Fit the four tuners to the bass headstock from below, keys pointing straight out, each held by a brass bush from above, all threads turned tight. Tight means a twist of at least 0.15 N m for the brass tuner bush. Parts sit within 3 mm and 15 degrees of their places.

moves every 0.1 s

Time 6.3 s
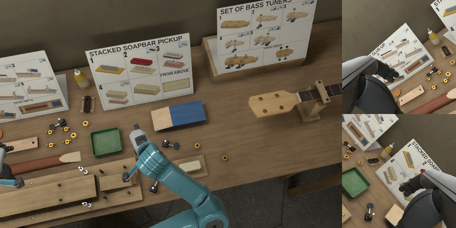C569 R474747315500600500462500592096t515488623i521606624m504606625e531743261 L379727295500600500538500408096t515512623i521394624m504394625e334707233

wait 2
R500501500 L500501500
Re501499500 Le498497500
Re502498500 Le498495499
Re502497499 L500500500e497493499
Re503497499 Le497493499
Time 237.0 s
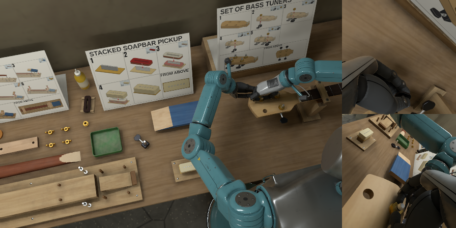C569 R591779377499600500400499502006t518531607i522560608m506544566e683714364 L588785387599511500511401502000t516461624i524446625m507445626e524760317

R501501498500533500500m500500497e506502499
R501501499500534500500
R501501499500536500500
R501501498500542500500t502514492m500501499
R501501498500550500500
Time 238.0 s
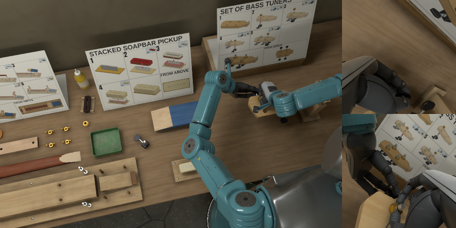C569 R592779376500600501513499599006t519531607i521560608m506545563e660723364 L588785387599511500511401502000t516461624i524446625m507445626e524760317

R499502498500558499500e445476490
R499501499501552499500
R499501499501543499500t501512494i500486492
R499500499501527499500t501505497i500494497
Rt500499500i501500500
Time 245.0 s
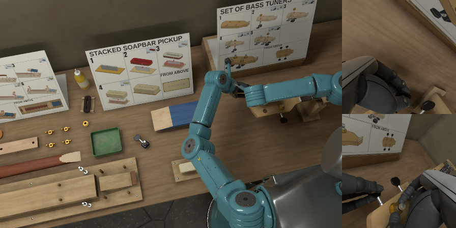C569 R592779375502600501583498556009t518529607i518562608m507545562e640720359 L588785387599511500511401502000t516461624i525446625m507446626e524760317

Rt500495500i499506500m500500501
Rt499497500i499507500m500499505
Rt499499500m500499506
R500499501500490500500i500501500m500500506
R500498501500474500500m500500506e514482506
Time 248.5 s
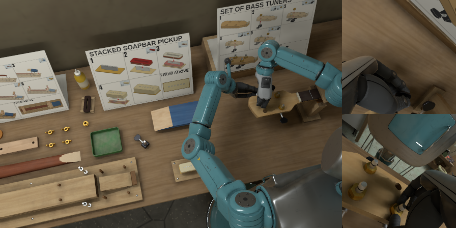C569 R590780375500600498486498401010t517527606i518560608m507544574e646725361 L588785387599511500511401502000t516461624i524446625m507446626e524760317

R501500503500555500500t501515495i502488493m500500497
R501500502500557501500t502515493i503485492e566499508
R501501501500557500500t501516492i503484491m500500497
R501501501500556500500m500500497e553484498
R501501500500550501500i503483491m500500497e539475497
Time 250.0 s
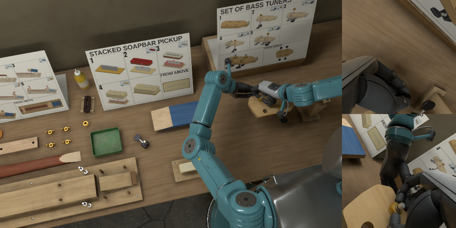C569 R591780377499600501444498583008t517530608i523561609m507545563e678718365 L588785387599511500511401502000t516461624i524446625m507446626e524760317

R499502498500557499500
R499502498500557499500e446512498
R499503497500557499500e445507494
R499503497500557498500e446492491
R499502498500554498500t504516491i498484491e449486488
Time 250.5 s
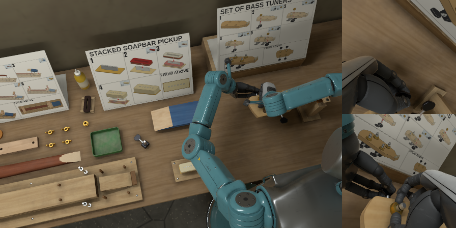C569 R592780376500600501543499590007t516530607i523560608m507545563e651719363 L588785387599511500511401502000t516461624i524446625m507446626e524760317

R499501499501547499500e463503489
R499501499500536499500t502510495i498488494
R500501499499519499500t499502499i501498499
Rt498499500i502500500
Rt498498500i502502500
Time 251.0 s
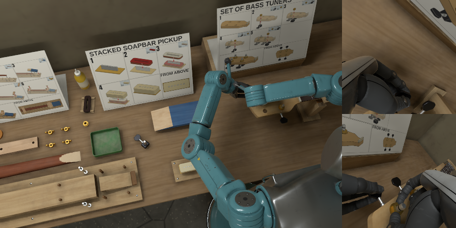C569 R591779375501600501583498556007t517530608i522560608m507545563e640721360 L588785387599511500511401502000t516461624i524446625m507446626e524760317

Rt499497500i501502500
Rt499497499i501503500
Rt500496499i500507500m500499504
R500500500t501498499i498508500m500498507
Ri496506500m500498508
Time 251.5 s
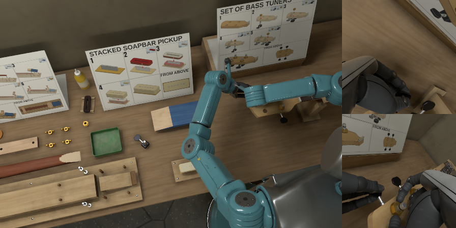C569 R591780375502600501582498557015t516526607i522567608m507544566e640721359 L588785387599511500511401502000t516461624i524446625m507446626e524760317

R500499500500498500500i496501500m500500506
R500499501500484500500i497499500m500501504e507488503
R500499501500468500500m499501503e518477507
R501499501500455500500i499499500e528474509
R501500501500447500500
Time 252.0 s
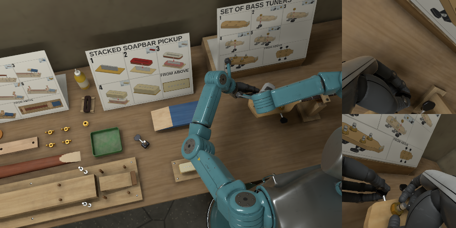C569 R591780376501600502553498585015t517526607i518568608m506544574e647714362 L588785387599511500511401502000t516461624i524446625m507446626e524760317

R501499501500443501500
R501500501499443501500
R500500502500443500500
R499500501500443500500e550494500
R499499501499444501500
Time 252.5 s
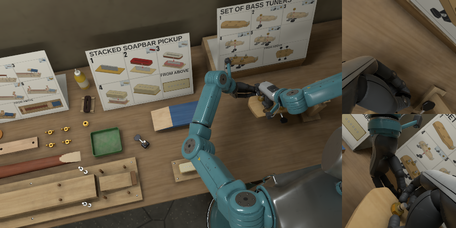C569 R591780376500600502453498588015t517526607i517568608m506544574e672709365 L588785387599511500511401502000t516461624i524446625m507446626e524760317

R500500501499447501500e534488495
R500499502499456501500
R499499502499466501500
R498500502499472501500
R499500502500474501500
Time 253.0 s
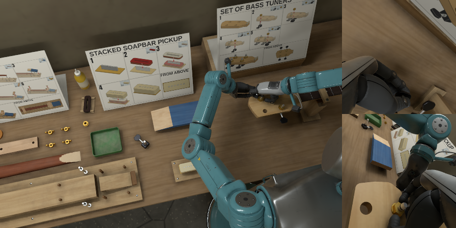C569 R591779376499600500405499531015t517526607i517568608m506544574e681703363 L588785387599511500511401502000t516461624i524446625m507446626e524760317

R499499502501473501500e503516502
R499500501501471500500e507534503
R499500500500470500500e503544503
R499500500500468500500e494544502
R500501500500459500500
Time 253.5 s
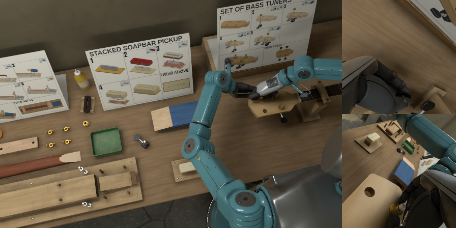C569 R590779376498600500402499479015t517526607i517568608m506544574e681719364 L588785387599511500511401502000t516461624i524446625m507446626e524760317

R500501499500449500500
R499500499500444500500
R498500499500442500500
R498500498500442500500e431496492
R499501498501443500500t500502500i500498500
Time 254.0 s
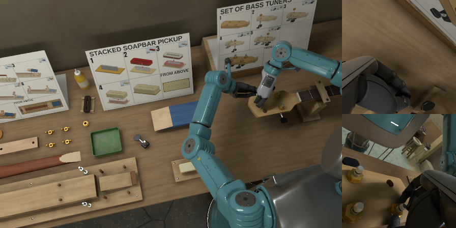C569 R590780376498600497464497407015t517526607i517568608m506544574e654726363 L588785387599511500511401502000t516461624i524446625m507446626e524760317

R500501499502449499500t500505500i500495500
R500502500502457499500 Lt503485495m498511494
R500501501501475499500t500503500i500495500
R500501500501493498500t500498499i501495500
R501501501502510498500i501495500
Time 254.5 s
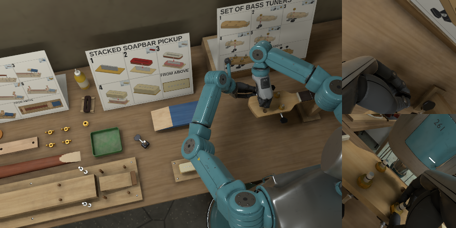C569 R590780375499600496522496403010t517528607i518562608m506544574e633725356 L588785387599511500511401502000t516461624i524446625m506446625e524760317

R501501502502523499500i501495500e527498513
R501501503501539499500t500502500i500498499
R501501503501552499500t501509498i501493496m500500498
R501501503501558499500t501514495i502488492m501500497e570502515
R501501503500559500500t502516493i503485491
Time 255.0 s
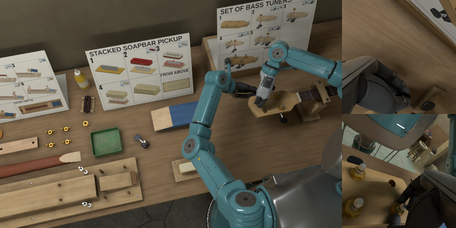C569 R590780376500600499452499412009t517528607i518561608m506544572e658725364 L588785387599511500511401502000t516461624i524446625m506446625e524760317

R501501502500558501500t502516492i503483490m500500497e563493503 Lm499510495
R501501501500557501500m500500497
R502500500499549501500t501513494i503485492m500500497e538477498
R502501500499539501500t501512494i501486493m500500497
R501501500500534500500
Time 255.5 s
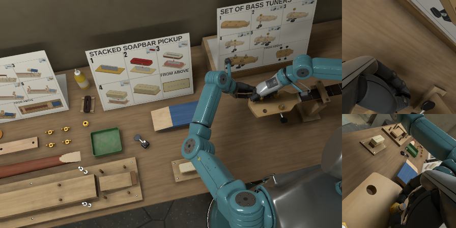C569 R590780377498600500401498485007t517530607i520561609m506544568e682717364 L588785387599511500511401502000t516461624i524446625m506446626e524760317

R502501500500533500500i501485492m500500497
R502502499500532500500e504481498
R501502498500531500500e505503499
R501502498500530500500e504523500
R501502498500535500500t503512493i500484490m500501499e500533501
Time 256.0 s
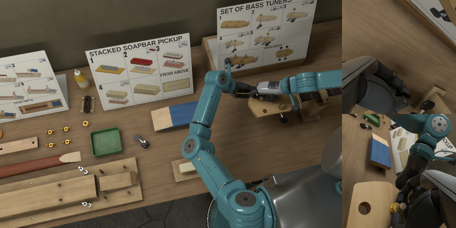C569 R591780377498600501409498542007t516531607i521561609m506544565e684714364 L588785387599511500511401502000t515461624i524446625m506446626e524760317

R501502498500545500500
R500502498500553500500t503513492m500501499
R500502498500557499500
R500502498500559499500e447508502
R500502498500559499500e444505498
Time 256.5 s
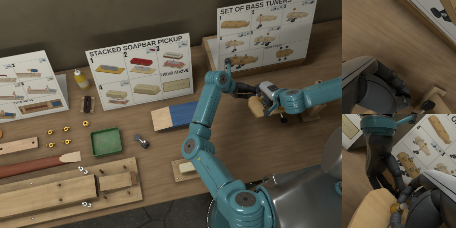C569 R591780376499600501480499598007t517531607i519561609m506545564e669724365 L588785387599511500511401502000t515461624i524446625m506446626e524760317

R500502497500559499500e443496495
R499503497500559499500e443481492
R499502498501556498500e448478489
R498501498501548499500
R499501499500535499500t501509496i501489495m500500499
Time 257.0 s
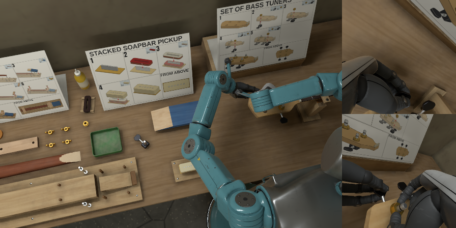C569 R592780376501600502572498569007t517531607i519562608m506545564e643719361 L588785387599511500511401502000t515461624i524446625m506446626e524760317

R499501499500518500500t500501499i500498499m500500499
R499500499500506500500t500499500i500501500m500500501
Rt500498500m500500501
Rt500497500i500502500
Rt500497501i500503500
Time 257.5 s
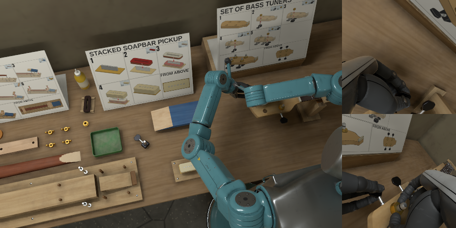C569 R591780375502600501583498556010t517529607i519563608m506545564e640720359 L588785387599511500511401502000t516461624i524446625m506446626e524760317

Rt499496500i499506500m500499503
Rt500498499i499506499m500499505
R500500501500498500500i498504499m500499507
R500499501500485500500m500500506
R500499501501470500500i499499500m500500505e516481506
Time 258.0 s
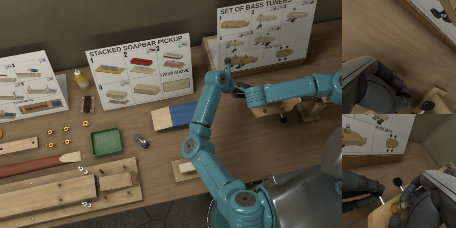C569 R591780375502600501577498564016t517526606i517569607m506544571e641720360 L588785387599511500511401502000t516461624i524446625m506446626e524760317

R501499501500456500500i500498500 Lt502485494m500509495
R501499501500448500500
R501500501500444501500
R500500501499443501500
R500500501499443500500e553491504
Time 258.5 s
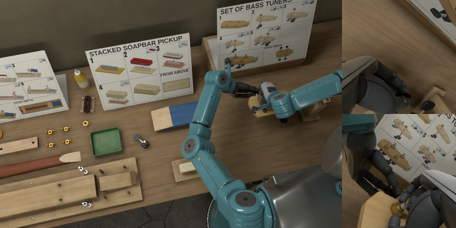C569 R591780376500600502495498600015t517526606i517568607m506544574e661711365 L588785387599511500511401502000t516461624i524446625m507446625e524760317

R500499502500443501500e551492500
R500500501500444501500
R499500501499446501500e534488495
R499500501499455501500m500500501
R498499501500465501500
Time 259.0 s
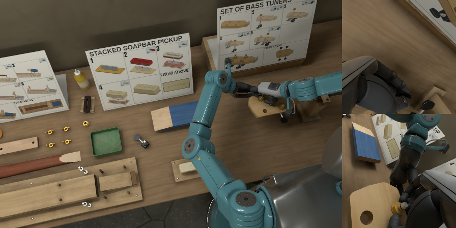C569 R591780376499600501415499552015t517526606i517568607m506544574e681705363 L588784387599511500511401502000t516461624i524446625m507446625e524760317

R499500501500471501500
R499500501500473501500
R498500501500473500500e501514502
R498500501500471500500e506532503
R499500500500470500500e503543503
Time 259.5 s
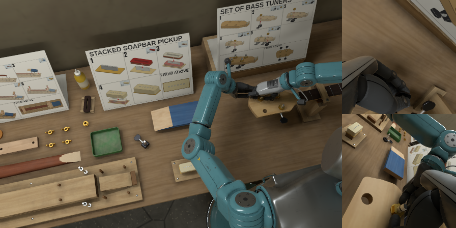C569 R590780376498600500400498503015t517526606i517568607m506544574e682709364 L588785387599511500511401502000t516461624i524446625m507446625e524760317

R500499500500469500500e496543502
R500500500500461500500
R499501500500450500500
R498500499500444501500
R499500498500442501500
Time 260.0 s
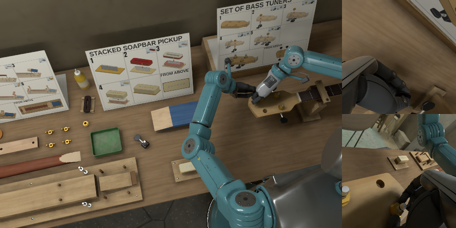C569 R590779376498600498427498431015t517526606i517568607m506544574e669726365 L588785387599511500511401502000t516461624i524446625m507446625e524760317

R499501498501442500500e432497493
R499501499501443499500t500501500i500499500
R499501500502448499500t501504500i501495500
R500502499502456499500
R501501500502473499500t500504500i500495500
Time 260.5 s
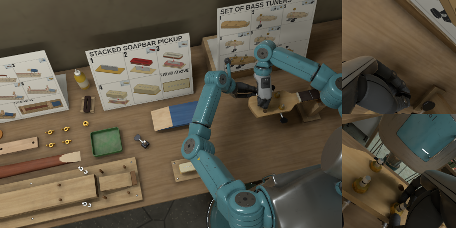C569 R590780375499600497514497401011t518528606i518564608m506544574e637725357 L588785387599511500511401502000t516461624i524446625m507446625e524760317

R500501501501491498500t499499500i500495500
R500501501501508498500i500495500
R500501501502522499500t500500499i500499499e526498513
R501501503502537499500t501508498i501495497m500500498
R501501503501550499500t502514495i502490494m500500497
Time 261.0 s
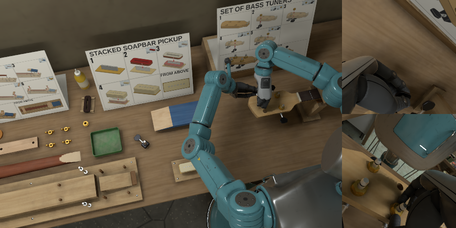C569 R590780375500600498493498400010t517528606i518561607m506544574e643724360 L588785387599511500511401502000t516461624i524446625m507446625e524760317

R501501502500557500500t502516493i503486492e570503516
R502501501500559500500m500500497
R502501501499558500500t503516492i503484491m500500497e564495503
R501501501499557501500m500500497
R501501500500550501500m500500497e540478498
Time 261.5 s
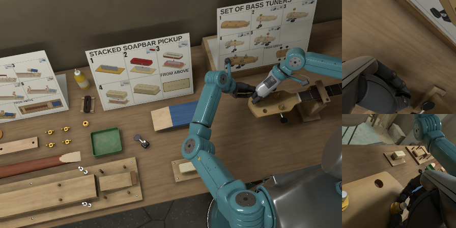C569 R590780377499600499411499455008t515530607i520562608m507544569e676723365 L588785387599511500511401502000t516461624i524446625m507446625e524760317

R501501499500540501500
R501502499500534501500t505515492m500500497e513471498
R501502499500532500500
R501502498500531500500t506515492m500500497e503479498
R501502497500531500500e506502499
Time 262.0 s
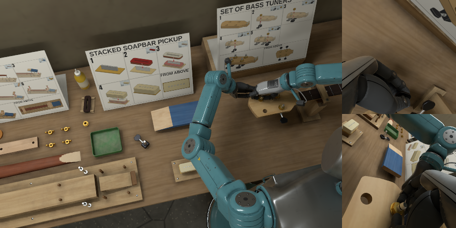C569 R591780377499600501402499518008t515530607i520562608m507544565e683709364 L588785387599511500511401502000t516461624i524446625m507446625e524760317

R501502498500531500500e506518500
R501502498500534500500m500501498
R500502498500542500500
R500502498500550500500
R500502498501555500500e462510505
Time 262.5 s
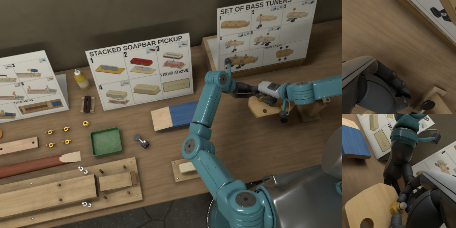C569 R591780376499600500437499578008t515530607i520562608m507545563e679717364 L588785387599511500511401502000t515461624i524446625m507446625e524760317

R499502498501556500500
R499502498501550500500
R499502498501539499500t505511495i501488494
R499501499501522499500t501503499i500496499
Rt500499500i500501500e490498499
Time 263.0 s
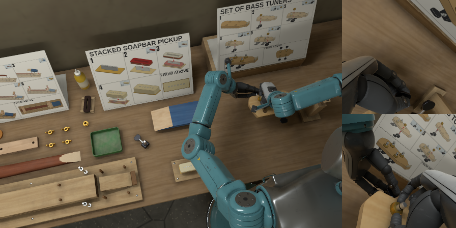C569 R592780376500600501509499600009t516530607i520562608m507545563e661722365 L588785387599511500511401502000t515461624i524446625m507446625e524760317

Rt500498500
Rt500497500i500502500
R499500500t500497501i500503500
Rt500496501i500504500
R500500500500496500500t500496500
